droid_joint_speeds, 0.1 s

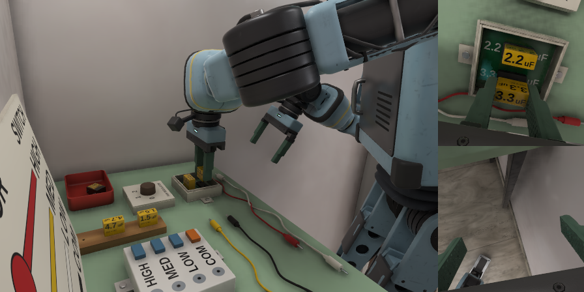R joints 1 14 -31 133 0 -94 -6, 311 -127 57, 45 12 -89, 60 -78 19, 110. L joints 75 22 -91 87 -111 79 -71, 445 79 46, 2 -1 -100, 67 -75 2, 33. Torso joints 519. Base. Camera 284 711 323, 19 -93 -31, -98 -21 5

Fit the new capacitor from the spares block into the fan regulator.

[0.00, 0.00, 0.00, 0.00, 0.00, 0.00, 0.00, 0.00, -0.06, -0.02, -0.03, -0.07, -0.04, -0.07, -0.02, 0.79, 0.000, 0.000, 0.000, 0.00]
